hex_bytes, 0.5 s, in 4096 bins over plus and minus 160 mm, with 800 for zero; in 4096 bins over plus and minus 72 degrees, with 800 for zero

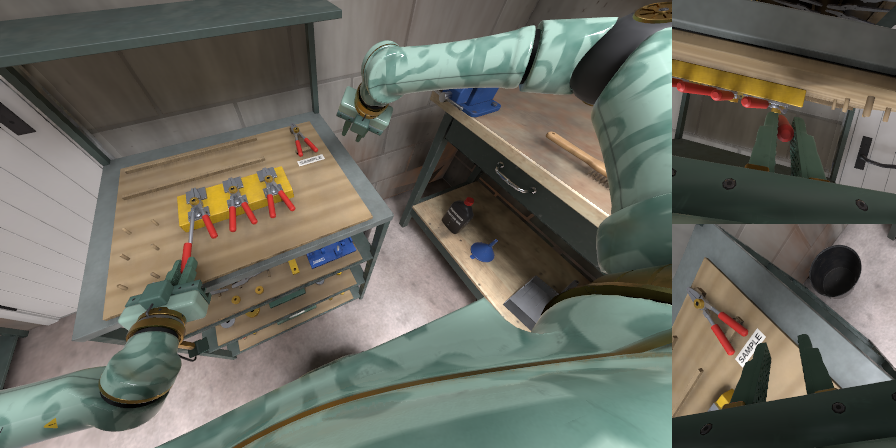R 43 357 524, -21 87 45, 92 33 -20, 29. L -301 419 180, -24 34 91, -97 2 -26, 14. Base. Camera 483, 0 83 56, 100 0 0

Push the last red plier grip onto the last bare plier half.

800800800800800800BCB89D7F08238097F0810FFF800800800
